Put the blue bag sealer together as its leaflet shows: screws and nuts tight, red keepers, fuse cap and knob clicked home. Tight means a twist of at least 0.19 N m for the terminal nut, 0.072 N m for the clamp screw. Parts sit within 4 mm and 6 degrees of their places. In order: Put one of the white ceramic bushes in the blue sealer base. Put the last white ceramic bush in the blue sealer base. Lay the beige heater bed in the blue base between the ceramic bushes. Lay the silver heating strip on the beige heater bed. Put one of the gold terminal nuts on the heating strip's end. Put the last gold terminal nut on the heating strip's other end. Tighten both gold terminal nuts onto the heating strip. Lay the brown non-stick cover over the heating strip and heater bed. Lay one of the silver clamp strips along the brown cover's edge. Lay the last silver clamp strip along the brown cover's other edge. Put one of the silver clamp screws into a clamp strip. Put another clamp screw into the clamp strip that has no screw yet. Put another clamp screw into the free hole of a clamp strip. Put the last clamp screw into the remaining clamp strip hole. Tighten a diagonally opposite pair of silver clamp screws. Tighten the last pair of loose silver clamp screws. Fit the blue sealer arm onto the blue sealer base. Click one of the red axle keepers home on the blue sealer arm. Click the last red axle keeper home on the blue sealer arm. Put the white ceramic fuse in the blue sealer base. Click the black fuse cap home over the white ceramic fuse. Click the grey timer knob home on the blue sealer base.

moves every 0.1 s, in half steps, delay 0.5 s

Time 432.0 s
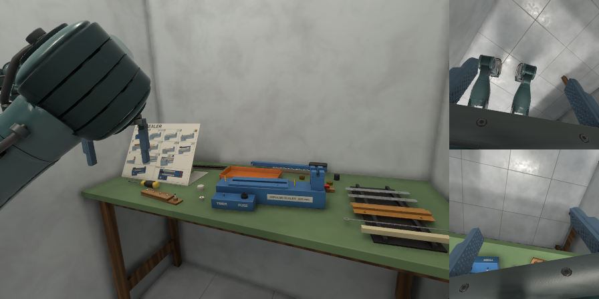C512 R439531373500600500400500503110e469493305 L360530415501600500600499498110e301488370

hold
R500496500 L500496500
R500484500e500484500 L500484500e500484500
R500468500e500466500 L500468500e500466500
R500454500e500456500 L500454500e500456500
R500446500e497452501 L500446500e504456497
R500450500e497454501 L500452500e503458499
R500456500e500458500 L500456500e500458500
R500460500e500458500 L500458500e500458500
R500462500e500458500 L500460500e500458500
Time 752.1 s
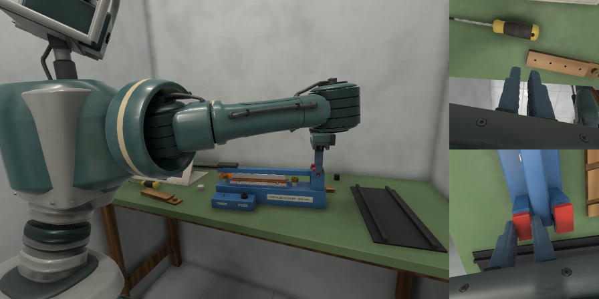C512 R574563430500600499528500596019e550505359 L410551489500600500582500443011e337495473

R501504498
R501498498
R500484500
R483472502500494500500
R455468507500484500500e499482497
R424472513500472500500
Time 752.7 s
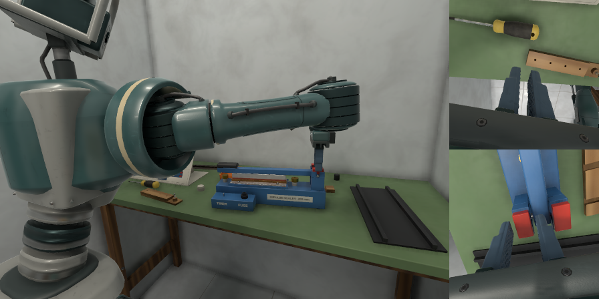C512 R573562430500600500529500596030e550505359 L410551489500600500582500443011e337495473

R395482520499462502500
R380492523499458502500
R375496524500456500500
R373496524500454500500
R373494524499454502500e493484542
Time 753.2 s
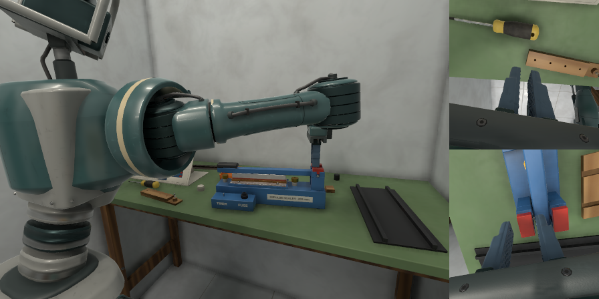C512 R569557431500600500523500597030e550503358 L410551489500600500582500443011e337495473

R373496524499454502500e489482553
R373494524499454502500e486486563
R373498524499454502500e479486571
R375504524500456500500
R376516525502456501500
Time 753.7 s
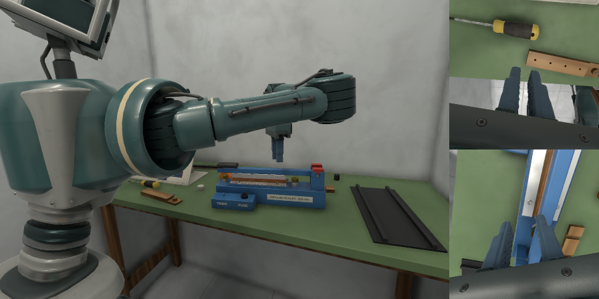C512 R541554436501600500489500599030e549501363 L410551489500600500582500443011e337495473

R379530525501456503500
R383548522499458502500
R388558521500460500500
R390564522502462501500e443524583
R392566522501462503500e436526579
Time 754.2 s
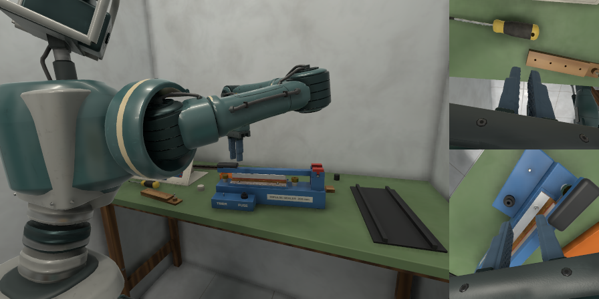C512 R507553442500600499448501585030e544497380 L410551489500600500582500443011e337496473

R394564522501462503500
R402562521502464501500
R421554516502472501500
R449548510502482501500
R474534506502490501500
